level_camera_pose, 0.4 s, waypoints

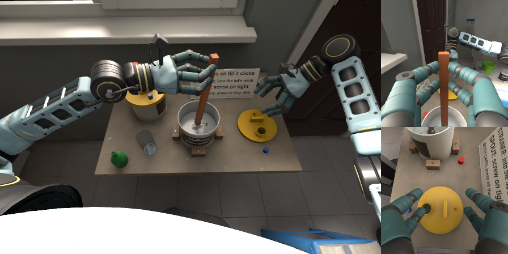R 251 445 374, -58 82 -4, -6 0 100, 69, tips 19 -43 130, 19 43 131, -19 43 131, -19 -43 131. L 41 277 327, 95 13 30, 30 0 -95, 9, tips 19 12 130, 19 -14 131, -19 -13 131, -19 12 130. Base. Camera 579, 0 85 52, 100 0 0
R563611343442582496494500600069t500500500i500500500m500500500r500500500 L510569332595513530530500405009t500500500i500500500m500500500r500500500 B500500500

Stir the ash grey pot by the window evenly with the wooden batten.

R563611344442582496494501600070t500499500r500499500 L503556339590524535538492408000t500479489i500537475m500536474r500467478
